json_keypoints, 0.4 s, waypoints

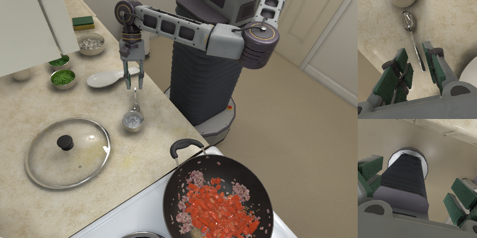R 376 -29 315, 0 0 -100, 0 -100 0, 112. L 617 207 57, 21 35 -91, 86 -50 1, 30. Camera 869 752 637, -40 -44 -80, -81 58 8
{"right": {"points": [376.2, -29.1, 434.6, 376.0, 36.7, 314.5, 375.8, -95.2, 314.7]}, "left": {"points": [591.9, 165.1, 166.5, 638.5, 194.6, 57.0, 595.5, 219.6, 56.8]}}

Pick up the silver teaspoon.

{"right": {"points": [376.3, -29.0, 434.7, 376.1, 36.7, 314.6, 375.9, -95.3, 314.9]}, "left": {"points": [605.5, 182.9, 143.2, 650.0, 214.5, 33.5, 605.8, 237.3, 33.4]}}
